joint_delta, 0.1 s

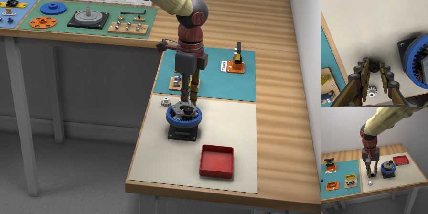R joints -26 53 28 47 0 51 41, 718 331 24, 0 0 -100, -27 -96 0, 22. Torso joints 325. Camera 754 -922 849, -7 83 -56, 99 10 2

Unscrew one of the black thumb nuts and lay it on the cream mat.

R500500501501500499500511
